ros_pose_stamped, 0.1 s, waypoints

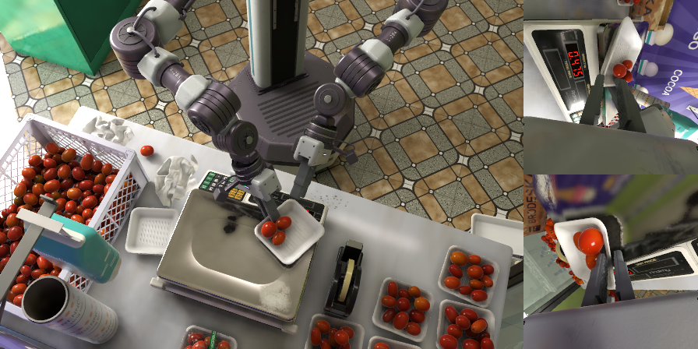R 650 -374 120, 56 11 -82, -75 -35 -56, 12. L 638 -311 151, 53 -61 -59, 26 -55 80, 22. Camera 994 -534 1156, -40 16 -90, 41 91 -2
right_pose: {position: {x: 0.6504, y: -0.3738, z: 0.1204}, orientation: {x: -0.795, y: 0.528, z: -0.213, w: 0.211}}
right_gripper: {position: 0.0125}
left_pose: {position: {x: 0.6382, y: -0.3113, z: 0.1512}, orientation: {x: 0.858, y: 0.242, z: 0.193, w: 0.410}}
left_gripper: {position: 0.0222}

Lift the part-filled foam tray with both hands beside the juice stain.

right_pose: {position: {x: 0.6502, y: -0.3750, z: 0.1189}, orientation: {x: -0.793, y: 0.528, z: -0.216, w: 0.214}}
right_gripper: {position: 0.0128}
left_pose: {position: {x: 0.6375, y: -0.3117, z: 0.1521}, orientation: {x: 0.858, y: 0.241, z: 0.194, w: 0.410}}
